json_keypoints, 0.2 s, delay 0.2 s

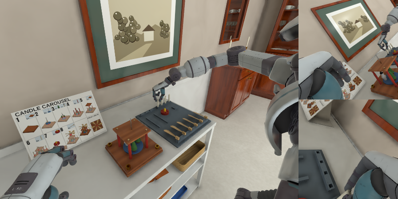R 848 -222 93, 4 2 -100, 87 50 4, 0, tips 20 43 153, 24 71 155, 9 54 86. L 559 600 296, 37 -35 -86, -61 60 -51, 62, tips 22 -17 153, 30 -99 154, 6 -99 154. Camera 224 640 664, 56 -68 -47, -77 -63 -2
{"right": {"points": [844.1, -223.9, 212.6, 839.7, -226.6, 92.3, 857.0, -216.6, 93.1], "thumb": [20.4, 43.1, 152.8], "index": [24.4, 71.5, 154.6], "middle": [8.7, 54.0, 85.8]}, "left": {"points": [514.7, 642.2, 398.5, 534.5, 624.4, 274.6, 584.3, 575.2, 316.5], "thumb": [21.5, -17.1, 153.3], "index": [29.7, -99.4, 154.5], "middle": [6.0, -98.8, 154.5]}}

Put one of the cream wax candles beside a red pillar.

{"right": {"points": [843.9, -222.8, 222.7, 839.4, -225.5, 102.4, 856.7, -215.6, 103.2], "thumb": [23.1, 57.5, 148.5], "index": [27.0, 57.9, 150.2], "middle": [8.8, 54.0, 81.2]}, "left": {"points": [514.7, 642.1, 398.5, 534.4, 624.4, 274.5, 584.4, 575.1, 316.5], "thumb": [21.7, -17.0, 153.3], "index": [29.7, -99.7, 154.8], "middle": [6.0, -99.0, 154.5]}}
